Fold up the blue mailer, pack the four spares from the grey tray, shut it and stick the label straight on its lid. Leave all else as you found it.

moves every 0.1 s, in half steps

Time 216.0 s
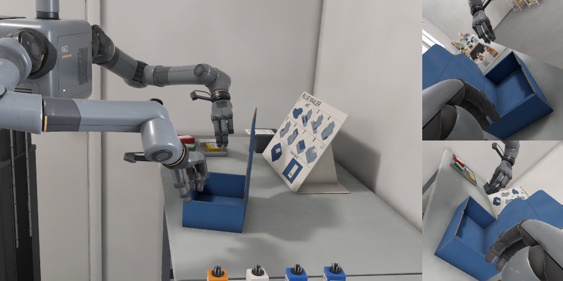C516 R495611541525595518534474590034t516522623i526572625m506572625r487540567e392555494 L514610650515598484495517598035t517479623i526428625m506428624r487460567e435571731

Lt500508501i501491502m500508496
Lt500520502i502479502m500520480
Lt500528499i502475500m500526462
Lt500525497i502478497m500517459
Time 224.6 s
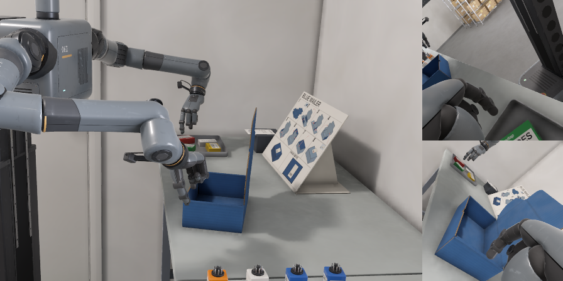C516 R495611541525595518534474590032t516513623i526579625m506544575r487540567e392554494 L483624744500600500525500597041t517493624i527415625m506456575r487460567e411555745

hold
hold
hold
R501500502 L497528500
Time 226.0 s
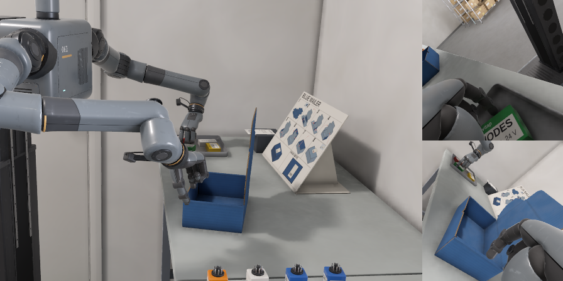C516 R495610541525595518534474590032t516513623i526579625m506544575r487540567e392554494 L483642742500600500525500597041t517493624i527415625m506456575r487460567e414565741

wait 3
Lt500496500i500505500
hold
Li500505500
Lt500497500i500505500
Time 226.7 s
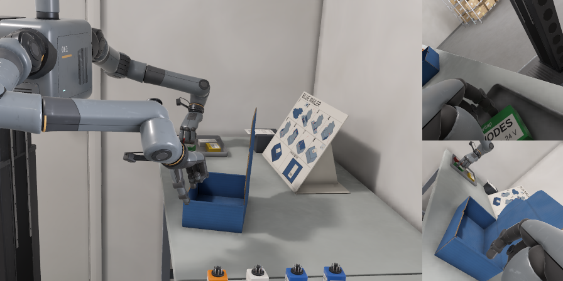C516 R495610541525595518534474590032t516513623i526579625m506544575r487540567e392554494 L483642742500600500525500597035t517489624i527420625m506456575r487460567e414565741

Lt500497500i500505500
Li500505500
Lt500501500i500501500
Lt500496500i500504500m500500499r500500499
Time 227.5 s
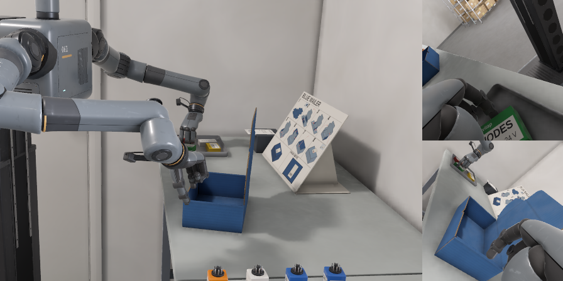C516 R495610541525595518534474590032t516513623i526579625m506544575r487540567e392554494 L483642742500600500525500597029t516486624i526425625m506456572r487460564e414565741

Lm500500497r500500497
Li499512498m500500497r500500497
Lm500500497r500500497
L499478498
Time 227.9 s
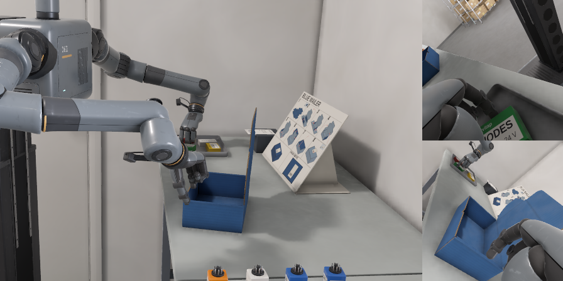C516 R495610541525595518534474590032t516513623i526579625m506544575r487540567e392554494 L483642742500600500525500597029t516486623i526426625m506456568r487460560e414565741

L499444498m500500497r500499497e489464516
L501414492
L509396478
L522410452500498500500m500499498r500499499
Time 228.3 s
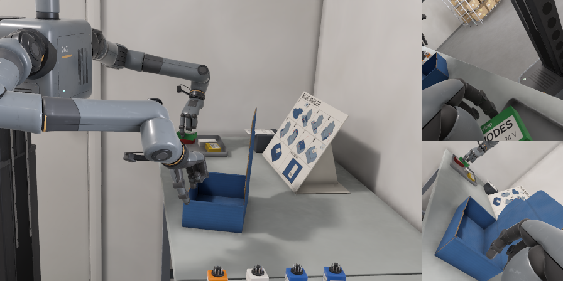C516 R494610541524595518534474590032t516513623i526579625m506544575r487540567e392554494 L484625740501600500525500597029t516486623i526425625m506456565r487459557e411555745

L538446420500494500500
L548476400498492501500e526502495
L553490394498492501500e536512491
L554496391499492498500e540520488
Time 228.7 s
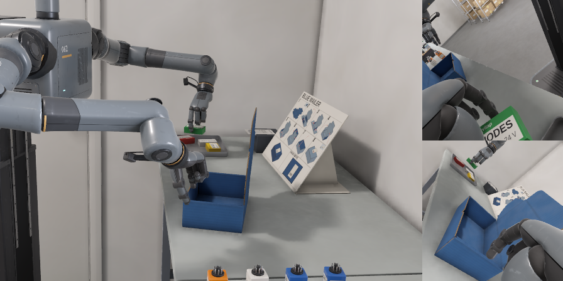C516 R495610541525595518534474590032t516513623i526579625m506544575r487540567e392554494 L493618720500600501520499598029t516486623i526425625m506455564r487458557e416554744

L551498390499490498500
L550496393499490498500
L552496392499492498500
L554498391499492498500
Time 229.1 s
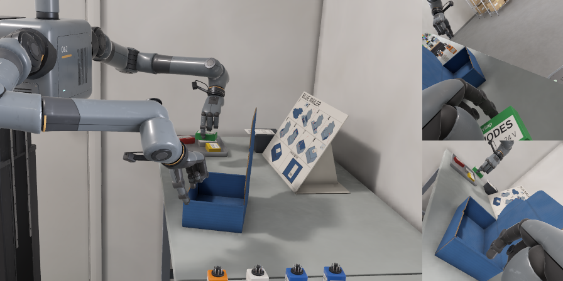C516 R494610541525595518534474590032t516513623i526579625m506544575r487540567e392554494 L504617696500600501514500599029t516486623i526425625m506455564r487458557e426561740

L554498391499490498500
L552496389499492498500
L552496389499492498500
L545496390499492498500
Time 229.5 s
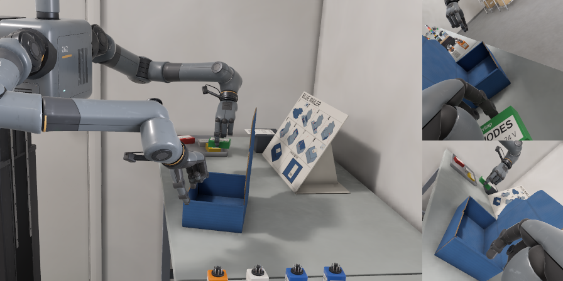C516 R495610541524595518534474590032t516513623i526579625m506544575r487540567e392554494 L514616675500600500508500600029t516486623i526425625m506455564r487458557e440568730

L536498387499494498500
L521500383499496498500
L507500381t504488499i499513497r500499500
L492500382
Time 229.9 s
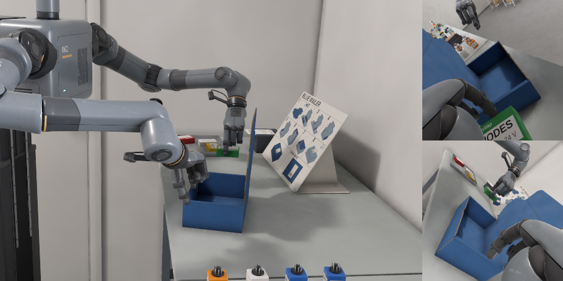C516 R495610541524595518535474590032t516513623i526579625m506544575r487540567e392554494 L521616646500600500504500600029t516486623i526425625m506455564r486458557e450573718

L483502383
L479502381
L479502381500502500500
L479502381t501487499i499512498
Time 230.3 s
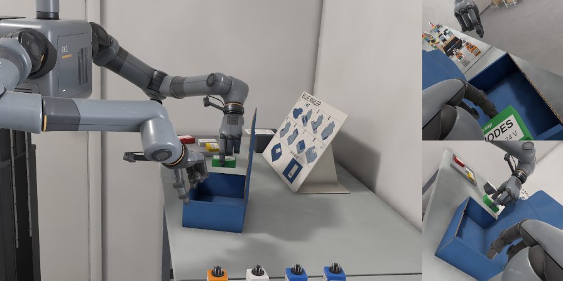C516 R495610541525595518534474590032t516513623i526579625m506544575r487540567e392554494 L516616620500600500505500600030t518486624i526426625m506455564r486457557e457576705

L479502381499502498500
L479502381
L481506383
L485530402
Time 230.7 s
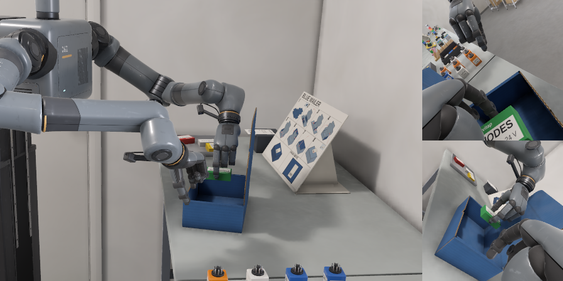C516 R495610541524595518534474590032t516513623i526579625m506544575r487540567e392554494 L512617594500600501506499600029t517486624i526426625m506455564r486457557e463578688

L492570432499502498500
L499594466
L503594490
L504578502e489514488
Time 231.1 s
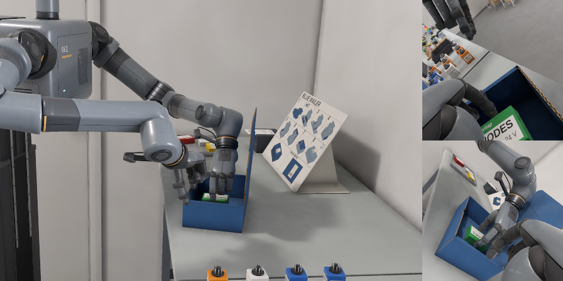C516 R495610541524595518535474590032t516513623i526579625m506544575r487540567e392554494 L511634583500600500507500600029t517486624i526426625m506455564r486457557e462582678

L502556506
L500532503
hold
L500502500
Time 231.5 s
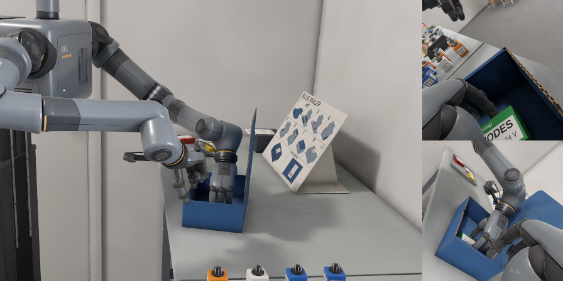C516 R494610541525595518534474590032t516513623i526579625m506544575r487540567e392554494 L511642584501600500507500600029t517486624i526426625m506455564r486457557e461584677

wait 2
Lt501494499i499506499
Lt499500500i500501500
Lt500501500i500499500
Lt500501500i500498500
Lt500501500i500498500
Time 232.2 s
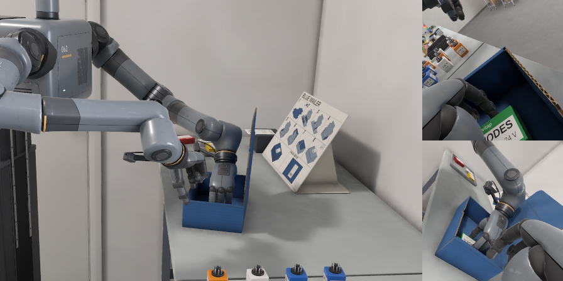C516 R494610541525595518534474590032t516513623i526579625m506544575r487540567e392554494 L511642584501600500507500600033t516488624i526424625m506455564r486457557e460584677

Lt500502500i500497500
Lt501504500i501494500m500501504r500501504
Lt501502500m500500506r500501505
Lt501500500i500497500m500500506r500501505
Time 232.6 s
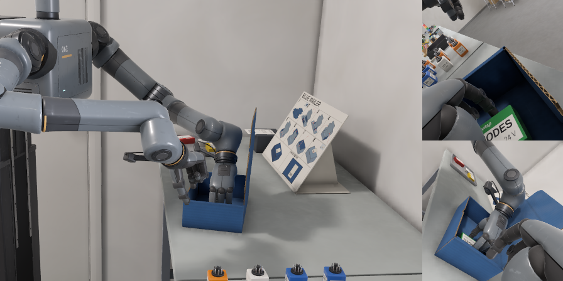C516 R495610541525595518534474590032t516513623i526579625m506544575r487540567e392554494 L511643584501600500507500600038t517491624i527418625m506456567r487458560e460584677

Lm500500506r500501505
Lt500499500m500501505r500501504
Lr500501504
Lm500500502
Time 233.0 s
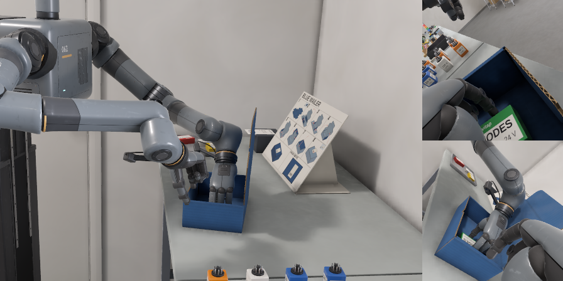C516 R495610541525595518534474590032t516513623i526579625m506544575r487540567e392554494 L511643584501600500507500600037t517490624i527418625m506456574r487459566e460584677

hold
hold
L498462501t500506500i501494500
L498422504t500511500i501488500
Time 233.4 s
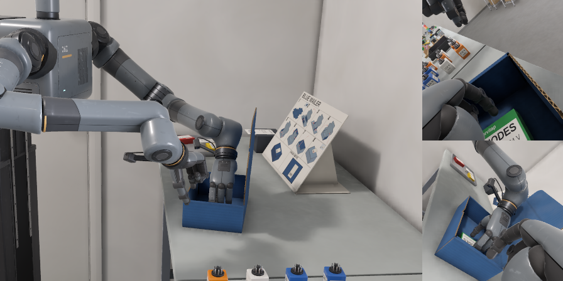C516 R495610541524595518534474590032t516513623i526579625m506544575r487540567e392554494 L511637584501600500507500600042t517493624i527414625m506456575r487460567e461583678

L501398514t500514500i502486500
L501396532
L507426567501498502500
L516464603
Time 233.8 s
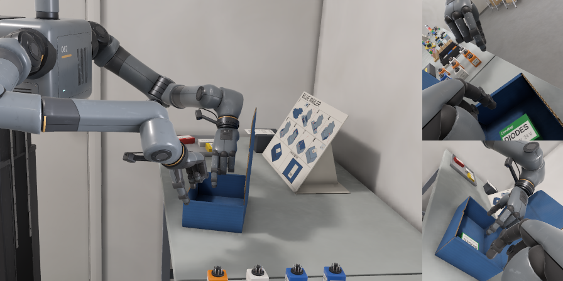C516 R494610541525595518534474590032t516513623i526579625m506544575r487540567e392554494 L512619595501600500506499600060t517505624i528402625m506456575r487460567e463578687

L520488622
L520494625
L520498625500498503500
L520498622
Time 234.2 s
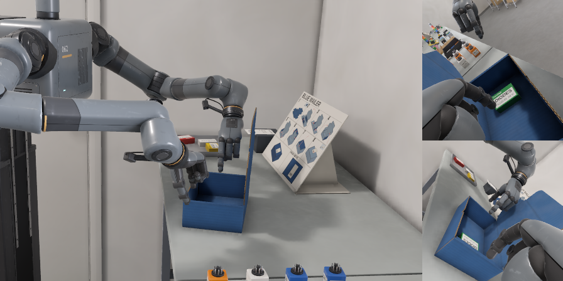C516 R495610541524595518534474590032t516513623i526579625m506544575r487540567e392554494 L516617619500600500505500600060t517505624i528402625m506456575r487460567e457577705

L521498619500498500500
L520498622
L517498624501494502500
L513498622501488502500
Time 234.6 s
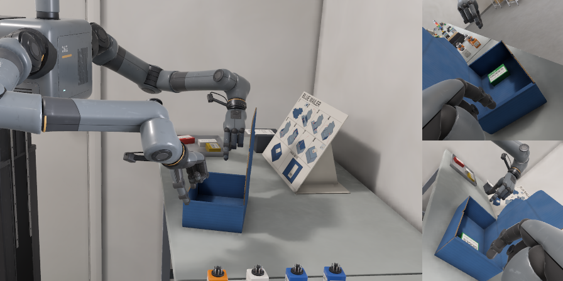C516 R495610541525595518534474590032t516513623i526579625m506544575r487540567e392554494 L521617649500600500501500600060t517505624i528402625m506456575r487460567e450573718

L505502621501478502500e452476560
L496504622500466500500
L486504622502456499500
L480506624500448500500
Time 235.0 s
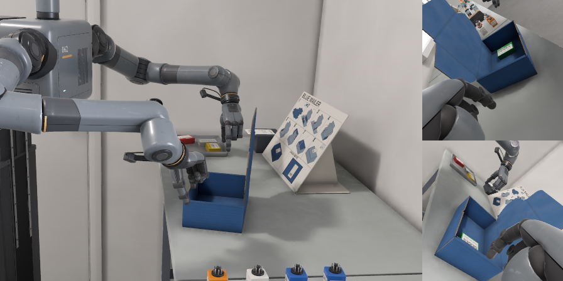C516 R495610541524595518534474590032t516513623i526579625m506544575r487540567e392554494 L520618676501600500473500596060t517505624i528402625m506456575r487460567e437568732

L479508623500444500500
L479508617501444502500
L479508617501444502500
L479508620500444500500
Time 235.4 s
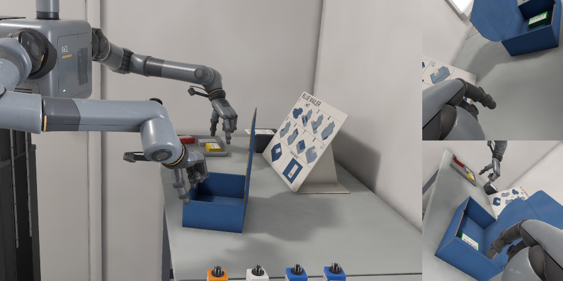C516 R495610541524595518534474590032t516513623i526579625m506544575r487540567e392554494 L516619703500600500435500576060t517505624i528402625m506456575r487460567e418561742

L479508620502444499500
L479508620502444499500
L479508620500442500500
L479510620500442500500
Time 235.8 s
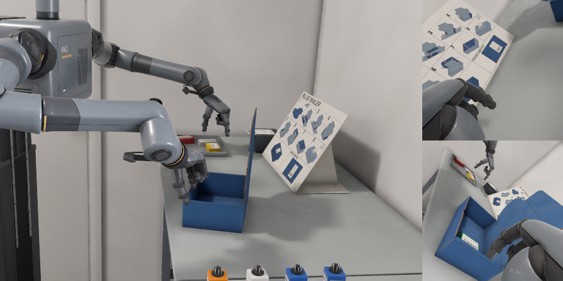C516 R494610541525595518534474590032t516513623i526579625m506544575r487540567e392554494 L512621726500600500411501546060t517505624i528402625m506456575r487460567e404556745

L479510623501444502500
L479508623501444502500
L479508620502444499500e474500499
L480510611502446499500e483506497
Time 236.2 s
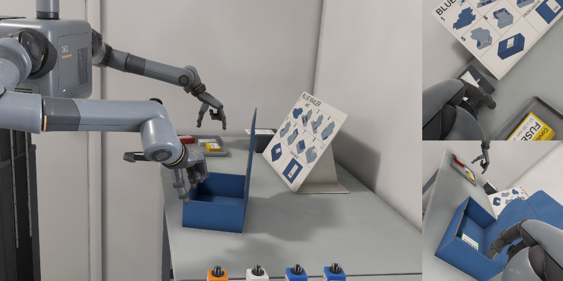C516 R495610541525595518534474590032t516513623i526579625m506544575r487540567e392554494 L507622753500600500400500504060t517505624i528402625m506456575r487460567e396556745

L482508590501456502500
L489506566501470502500
L497504532502484499500
hold
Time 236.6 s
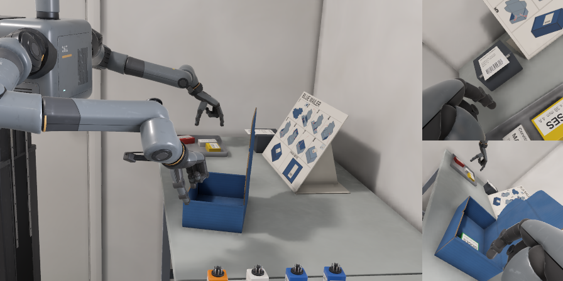C516 R495610541525595518534474590032t516513623i526579625m506544575r487540567e392554494 L505624768500600500402500480060t517505624i528402625m506456575r487460567e395558745

hold
hold
L500500500
hold
L498516501
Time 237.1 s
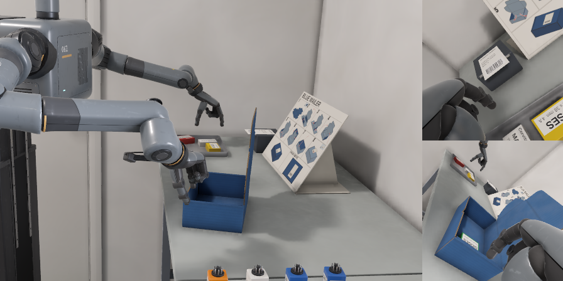C516 R495610541525595518534474590032t516513623i526579625m506544575r487540567e392554494 L505624768500600500402500480060t517505624i528402625m506456575r487460567e395558745

L494546502500498500500
L492564503
L492568503500498500500
L495560504
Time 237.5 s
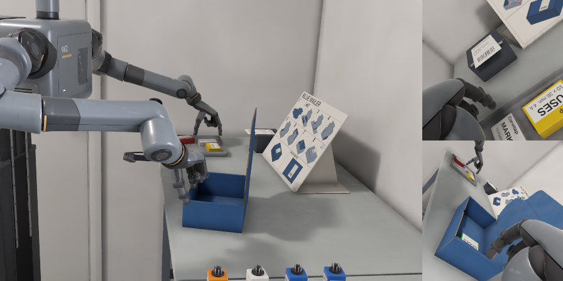C516 R495610541525595518534474590032t516513623i526579625m506544575r487540567e392554494 L503636768500600500402500478060t517505624i528402625m506456575r487460567e396564743

L497550500
L499532498
L500514500
L500502500
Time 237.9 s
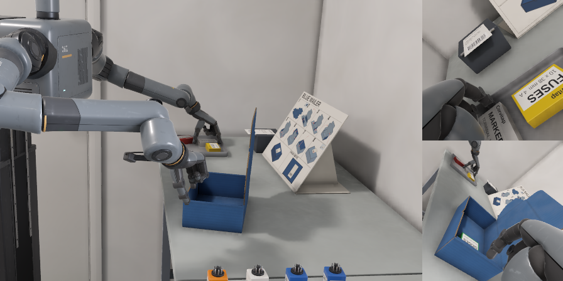C516 R495610541525595518534474590032t516513623i526579625m506544575r487540567e392554494 L503643768500600500402500478060t517505624i528402625m506456575r487460567e397568741

hold
hold
Lt500495500i500505500
hold
Lt500495500i500504500
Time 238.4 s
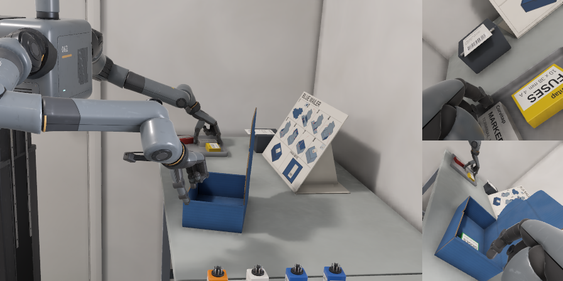C516 R495610541525595518534474590032t516513623i526579625m506544575r487540567e392554494 L503643768500600500402500478053t517501624i528407625m506456575r487460567e397568741

Lt500496500i500504500
Lt500495500i500504500
Li500504500
Lt500499500i500501500
L500500500t500495500i500505500m500500499r500500499
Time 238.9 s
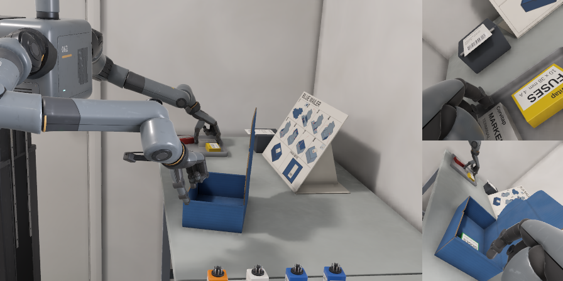C516 R495610541525595518534474590032t516513623i526579625m506544575r487540567e392554494 L503643768500600500402500478048t517498624i528410625m506456575r487460567e397568741

Lt500491500i499510500m500500497r500500497
Lt500488500i499512500
Lt501489501m500500497r500500497
Lt502487500i499513500m500500497r500500497
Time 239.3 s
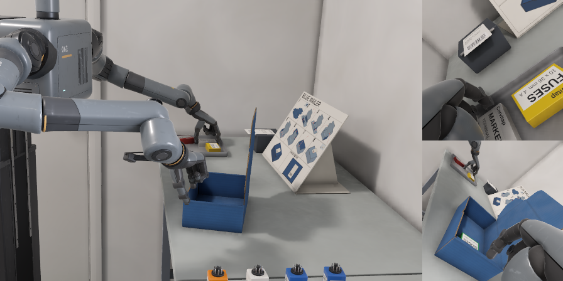C516 R495610541525595518534474590032t516513623i526579625m506544575r487540567e392554494 L503643768500600500402500478046t516496623i527411625m506456572r487460564e397568741

Lm500500497r500500497
Lm500500497r500500497
hold
L500478500m500500497r500499497
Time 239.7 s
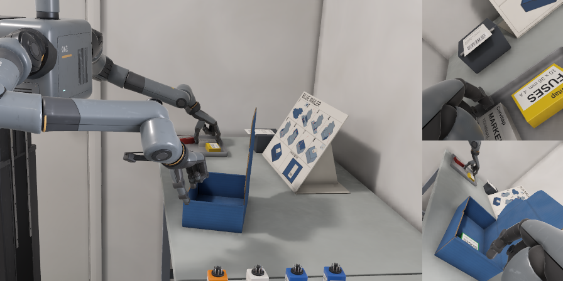C516 R495610541525595518534474590032t516513623i526579625m506544575r487540567e392554494 L503643768500600500402500478046t516496624i527412625m506456568r487459560e397568741

L500440500
L502410489500504500500m500500497r500499498
L503396470498512501500
L509410441498526501500
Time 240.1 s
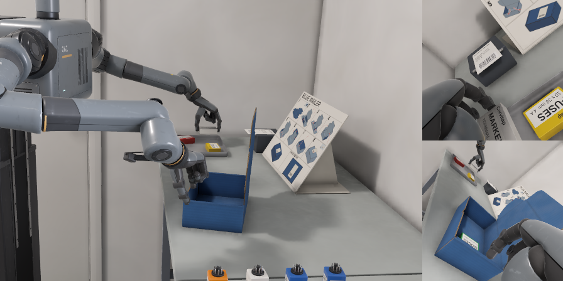C516 R495610541524595518534474590032t516513623i526579625m506544575r487540567e392554494 L503626766500600500402500482046t516496624i527412625m506456565r487458557e394559744

L517448405501544502500m500499499r500499499
L523478383501556502500
L524492378498558501500e529482506
L523496376498558501500e538486504
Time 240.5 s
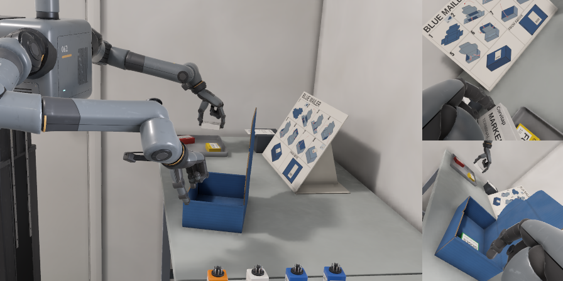C516 R495610541524595518534474590032t516513623i526579625m506544575r487540567e392554494 L507619743500600501402500520046t516496624i527412625m506455564r486457557e397553746

L523494376500560500500e548494502
L523494376499560498500
R500500500 L521496377497558500500
L524496378498558501500
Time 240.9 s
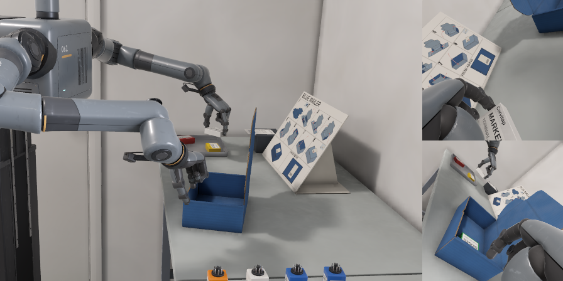C516 R494610541525595518534474590032t516513623i526579625m506544575r487540567e392554494 L512618719500600501417500556046t516496624i527412625m506455564r486457556e408553746

L526496377500558500500
L526496377500558500500
L525494375498558501500
L523494376498558501500
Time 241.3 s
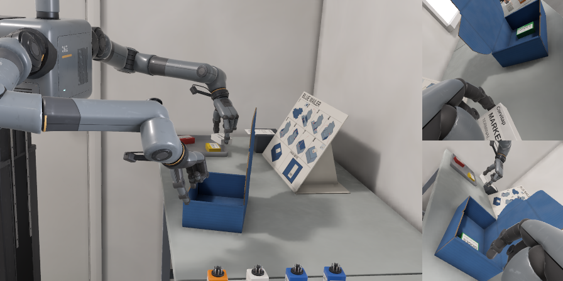C516 R495610541525595518534474590032t516513623i526579625m506544575r487540567e392554494 L517617688500600501455499589046t516496624i527412625m506455564r486457556e426561740

L523494376499558498500
L517496375499554498500t503487500
L509496374500544500500
L495498375500532500500
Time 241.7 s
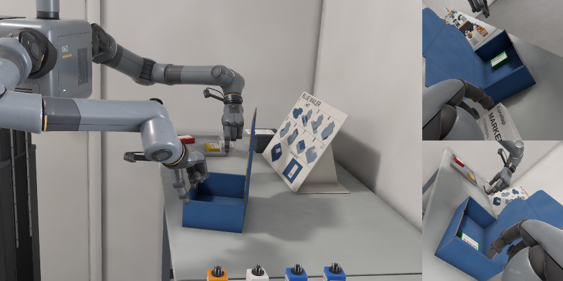C516 R495610541524595518535474590032t516513623i526579625m506544575r487540567e392554494 L521616660500600501494499600046t517496624i527411625m506455564r486457556e444568726

L481498377498522501500
L469500381498512501500
L463502383499504498500
L462504381499502498500
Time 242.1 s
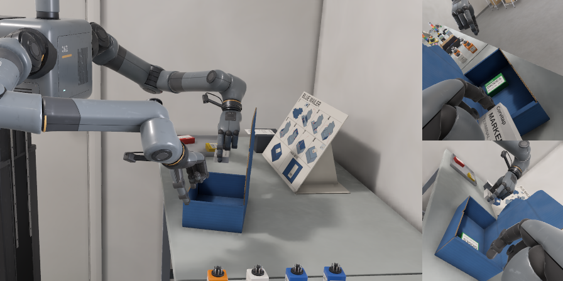C516 R495610541524595518535474590032t516513623i526579625m506544575r487540567e392554494 L516616636500600500505500600046t517496624i527411625m506455564r486457556e452573715

L461504380
L467526395
L476566423499502498500
L484592455
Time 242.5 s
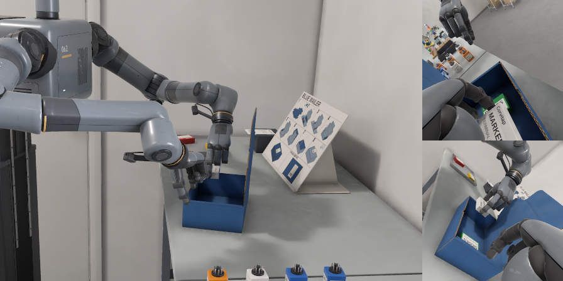C516 R495610541525595518534474590032t516513623i526579625m506544575r487540567e392554494 L508621612500600500506500600046t517496624i527411625m506455564r486457556e456579704

L494596485
L500582503
L501560504
L500536503500500500500
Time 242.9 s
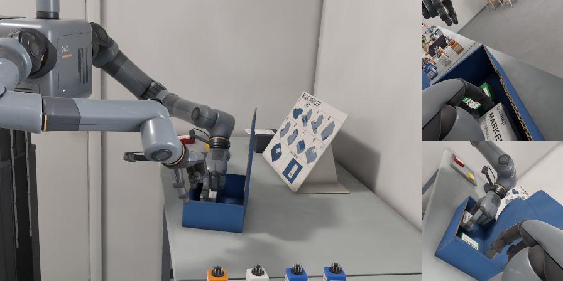C516 R495610541525595518534474590032t516513623i526579625m506544575r487540567e392554494 L507639609500600500507500600046t517496624i527411625m506455564r486457556e453585700

hold
L500502500
hold
hold
hold
